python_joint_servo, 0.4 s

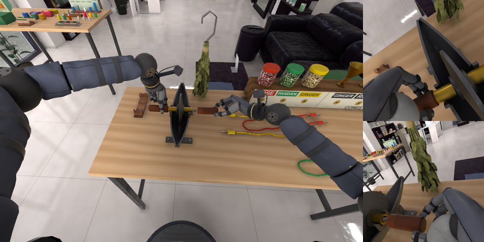R joints 31 49 -39 102 73 -35 49, 576 -142 118, 3 81 -58, 100 -4 0, 14, tips 17 25 124, 16 64 126, 6 45 63, -10 43 56, -22 42 51. L joints 91 27 -101 82 82 -68 60, 589 89 110, -38 -8 -92, -93 0 38, 21, tips 15 -28 124, 24 -64 126, 7 -64 125, -10 -40 57, -21 -41 52. Torso joints 747. Base. Camera 127 1 588, 64 1 -77, 1 -100 0
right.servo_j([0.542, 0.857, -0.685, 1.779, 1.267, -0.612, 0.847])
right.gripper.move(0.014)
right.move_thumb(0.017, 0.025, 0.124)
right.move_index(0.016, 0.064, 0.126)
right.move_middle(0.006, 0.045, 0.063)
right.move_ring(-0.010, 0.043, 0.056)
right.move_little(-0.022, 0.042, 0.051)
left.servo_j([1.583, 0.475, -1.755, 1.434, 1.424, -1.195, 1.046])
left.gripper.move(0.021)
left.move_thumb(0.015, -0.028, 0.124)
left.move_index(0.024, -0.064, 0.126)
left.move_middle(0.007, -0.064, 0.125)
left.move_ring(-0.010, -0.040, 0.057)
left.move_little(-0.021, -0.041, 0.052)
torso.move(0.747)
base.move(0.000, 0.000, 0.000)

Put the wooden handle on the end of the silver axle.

right.servo_j([0.540, 0.854, -0.685, 1.806, 1.179, -0.629, 0.926])
right.gripper.move(0.000)
right.move_thumb(0.018, 0.046, 0.118)
right.move_index(0.019, 0.043, 0.118)
right.move_middle(0.006, 0.044, 0.063)
left.servo_j([1.584, 0.476, -1.753, 1.436, 1.425, -1.196, 1.046])
left.gripper.move(0.006)
left.move_thumb(0.020, -0.066, 0.107)
left.move_index(0.021, -0.043, 0.117)
left.move_middle(0.005, -0.047, 0.117)
left.move_ring(-0.011, -0.042, 0.056)
